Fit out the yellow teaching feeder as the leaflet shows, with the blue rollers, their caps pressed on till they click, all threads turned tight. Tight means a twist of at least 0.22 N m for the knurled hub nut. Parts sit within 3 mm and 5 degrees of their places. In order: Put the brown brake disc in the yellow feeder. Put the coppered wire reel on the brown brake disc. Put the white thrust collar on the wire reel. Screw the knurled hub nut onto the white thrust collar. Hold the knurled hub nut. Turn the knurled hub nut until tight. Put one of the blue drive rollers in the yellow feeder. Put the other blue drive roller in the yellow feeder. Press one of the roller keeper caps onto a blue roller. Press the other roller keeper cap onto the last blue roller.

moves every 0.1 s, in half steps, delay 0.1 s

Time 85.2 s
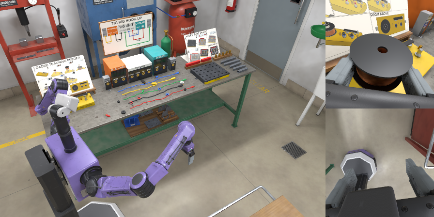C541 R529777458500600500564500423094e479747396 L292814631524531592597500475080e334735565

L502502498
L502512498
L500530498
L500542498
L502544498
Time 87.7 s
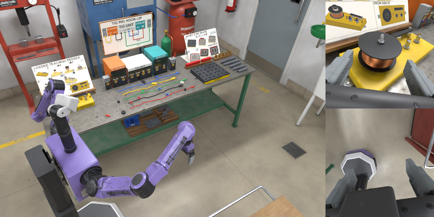C541 R529777458500600500564500423094e479747396 L288816616522533592597500476094e331734564

L486452452456470507500e641480482
L482472438446462507500e653504488
L479482435442460503481e643526492
L480486439441458501500
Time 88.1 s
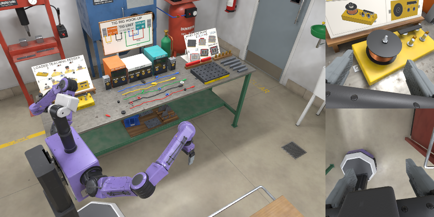C541 R530778458500600500564500423094e479747396 L286809607503558581600499496076e355733561

L480488443445462499480
L485492456455468497500
L488496470469478496500
L493498485481488498500
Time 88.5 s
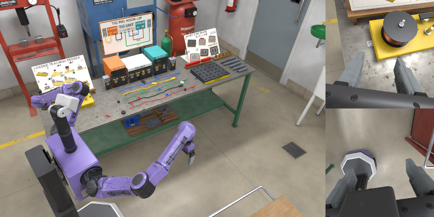C541 R530778458500600500564500423094e479747396 L283807598490578561599499516056e368738561

hold
hold
hold
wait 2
L498502500
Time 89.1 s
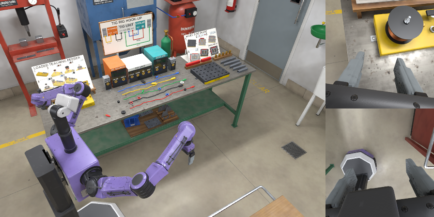C541 R530778458500600500564500423094e479747396 L283807598489581558598500518056e369739561

L498504502
hold
hold
hold
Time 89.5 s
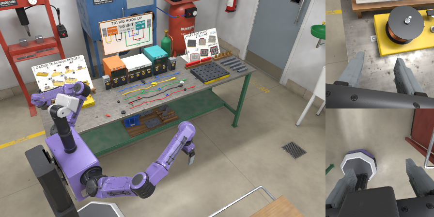C541 R530778458500600500564500423094e479747396 L283807598489581558598500518056e369739561

hold
B502500499
B507500499
B513500497
B518500496
B523500495
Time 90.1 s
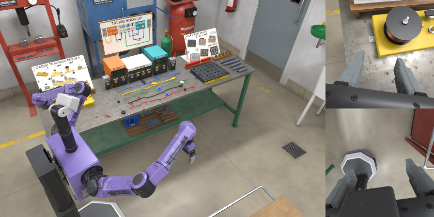C541 R532777459500600500564500423094e482747398 L286807600490581558598500518056e373739564

B528500494
B534500493
B538500492
B543500491
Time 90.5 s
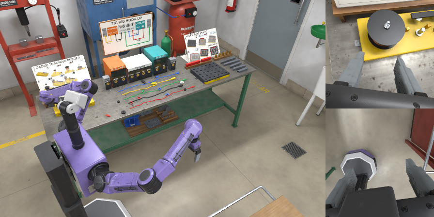C541 R541777464500600500562500422094e491747404 L297807609491581559599500516056e385739572

B547500490
B552499489
B556499488
B560499487
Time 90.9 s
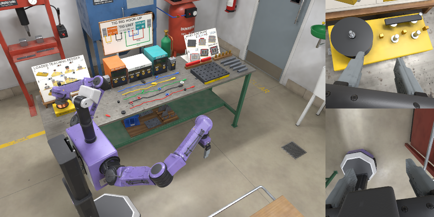C541 R557777471500600500560500420094e505747413 L317807624492581559599500513056e404739584

B563499488
B567499487
B570499486
B572499486
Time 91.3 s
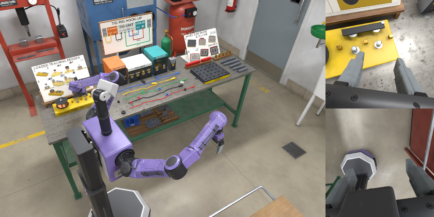C541 R577777480500600500557500418094e524747424 L344807642495581559600500510056e430739599

B574499485
B576499485
B578499484
B579499483
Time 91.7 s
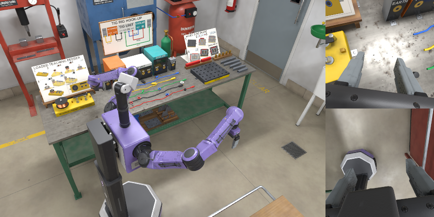C541 R602777490500600500553500415094e546747437 L375807661497581559600500505056e460739615

B581499483
B581499483
B581499483
B580498483
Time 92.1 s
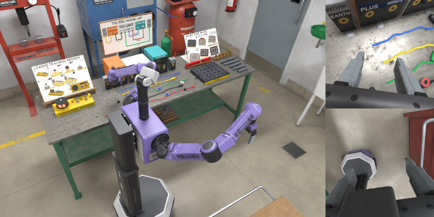C541 R629778500500600500549500413094e571747449 L411807681500581559600500501056e493739631

B580498483
B580499484
B578499486
B576499484
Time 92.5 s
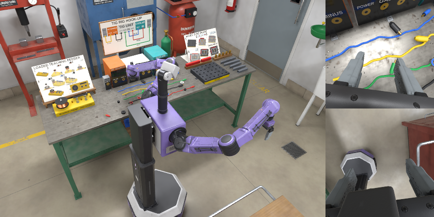C541 R656778507500600500545500411094e596747459 L446807699502581559600500496056e526739645

B574499484
B573499486
B570499486
B566499486
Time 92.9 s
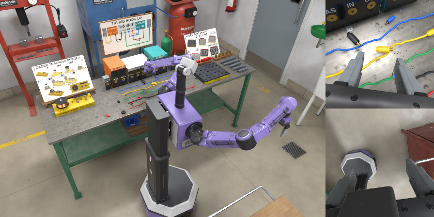C541 R682778513500600500541500409094e619747468 L480807714505581559600500492056e557739656

B563499487
B560499488
B556499489
B551499490
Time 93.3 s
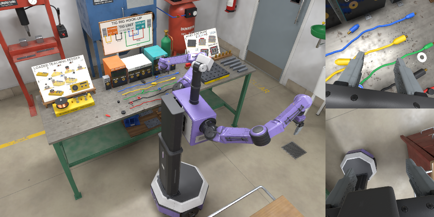C541 R703778517500600500538500407094e638747474 L510807725507581559599500488056e584739665

B547499491
B543499492
B539499493
B533500494
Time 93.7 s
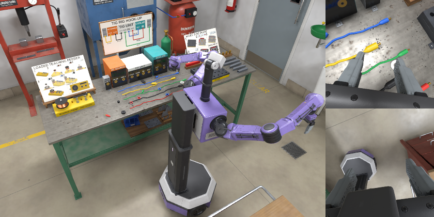C541 R719778520500600500535500406094e652747478 L532807733509581558599500485056e603739670

B528500496
B523500496
B518500495
B512500497
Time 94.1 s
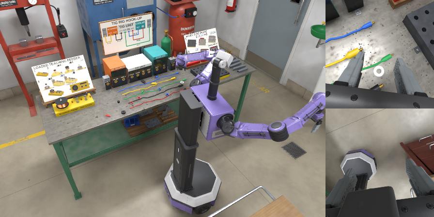C541 R729778522500600500534500406094e660747481 L544807737510581558599500484056e613739673

B507500498
hold
hold
hold
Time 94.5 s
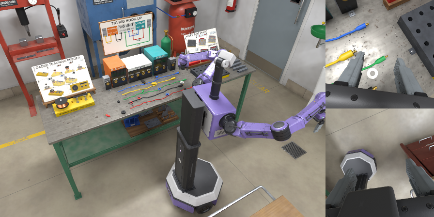C541 R731778522500600500534500406094e662747481 L547807738510581558599500484056e615739674

hold
hold
L494510499494494501500
L487522498484488503500
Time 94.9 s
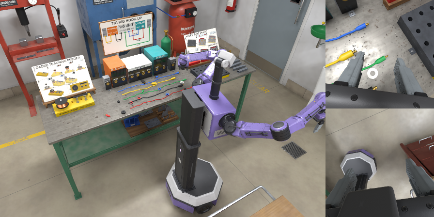C541 R731778522500600500534500406094e662747481 L547807738510581558599500484056e615739674

L479544496470478504500
L474562493456468503500e505544538
L476576484447460500500e503550544
L486580478443456499500e499552545
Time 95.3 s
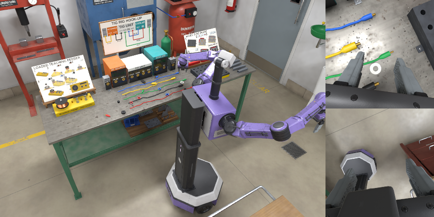C541 R731778522500600500534500406094e662747481 L544815737502590543600499498056e616745680

L499580476442458495500e490544543
R500500500 L507576474445460492500e484538542
L512562479458466492500
L513544485470476494500
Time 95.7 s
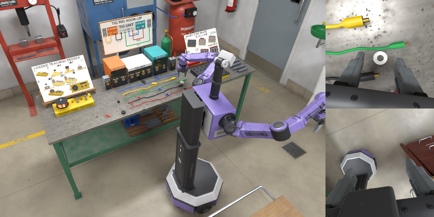C541 R731778522500600500534500406094e662747481 L543829733498599510597500523056e614752687

L511524492
L505510495493496497500
L502502498
R500500500
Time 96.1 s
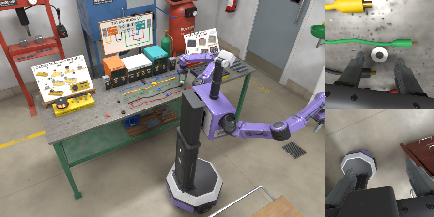C541 R731778522500600500534500406094e662747481 L545834732500600500595500531056e612753689

hold
hold
L500508500
R500500498 L500518500
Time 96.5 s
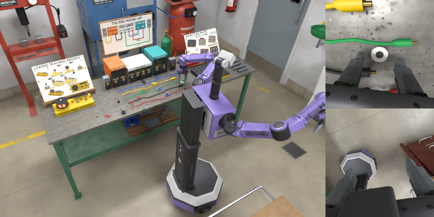C541 R731778522500600500534500406094e662747481 L545834732500600500595500530056e612753689

L500532500
L500540502
L500538502
L500530500
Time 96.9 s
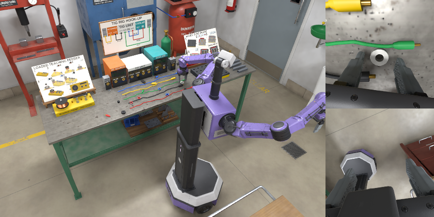C541 R731778522500600500534500406094e662747481 L545839732500600500595500530056e611755690

L500518500
hold
hold
L500500500500500500460
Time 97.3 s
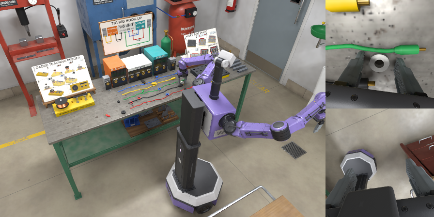C541 R731778522500600500534500406094e662747481 L545842732500600500595500530056e611756691

L500500500500500500460
L500500500500500500460
L498500500500500500490
L498498498500500500490
L500498498500500500490e504506499
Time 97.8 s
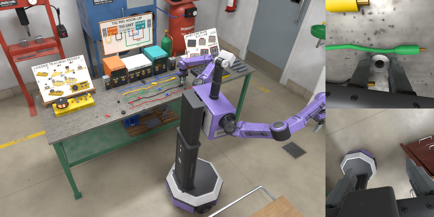C541 R731778522500600500534500406094e662747481 L545842732500600500595500530034e611756691

hold
L500500500
hold
hold
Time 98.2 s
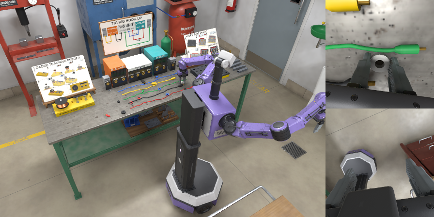C541 R731778522500600500534500406094e662747481 L545842732500600500595500530034e611757691

hold
hold
L500486500
L502468500
L510436500500510500500
